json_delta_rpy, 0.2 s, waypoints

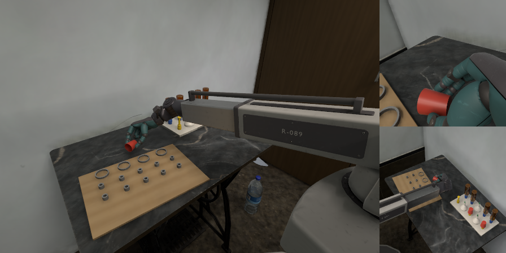R 701 397 49, -45 57 -69, 79 62 0, 29, tips 15 25 122, 24 69 123, 6 68 123, -8 30 72, -17 31 63. Base. Camera -5 488 499, 78 -40 -48, -45 -89 1

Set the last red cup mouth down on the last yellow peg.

{"arm": {"position": {"x": 7.3, "y": -22.9, "z": 17.2}, "rotation": {"roll": -7.1, "pitch": -4.4, "yaw": -0.7}, "grip": 0.15, "thumb": {"thumb_x": 0.3, "thumb_y": 4.7, "thumb_z": -1.5}, "index": {"index_x": -0.3, "index_y": -2.6, "index_z": -0.3}, "middle": {"middle_x": -0.1, "middle_y": -2.9, "middle_z": -0.8}, "ring": {"ring_x": -0.2, "ring_y": -0.1, "ring_z": -1.2}, "little": {"little_x": 0.7, "little_y": 0.2, "little_z": 0.4}}, "base": {"forward": -0.1, "left": 0.0, "turn_left": 0.0}}
